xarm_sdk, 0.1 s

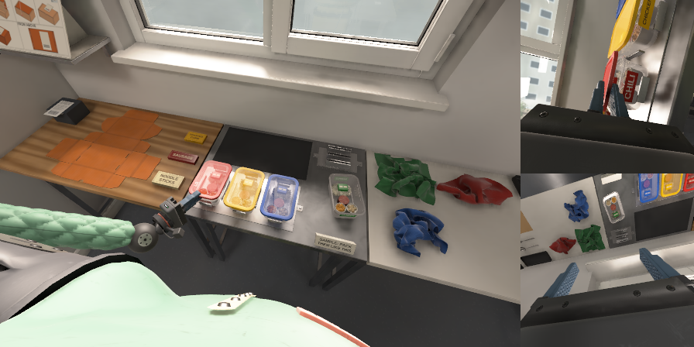R 710 -243 1459, 0 0 -100, 0 100 0, 110. L 461 341 902, 90 -42 -9, -10 0 -99, 12. Head 15 53. Camera 131 21 1573, 58 15 -80, 26 -97 0
right.set_servo_cartesian([710.3, -242.7, 1458.7, -179.9, -0.1, 180.0])
right.set_gripper_position(850)
left.set_servo_cartesian([460.6, 340.9, 901.6, -95.3, -2.6, -114.9])
left.set_gripper_position(93)
head.move(15.0, 53.0)

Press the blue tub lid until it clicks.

right.set_servo_cartesian([710.2, -242.7, 1458.7, -179.9, -0.1, 180.0])
left.set_servo_cartesian([456.8, 340.5, 902.1, -95.4, -2.7, -114.8])
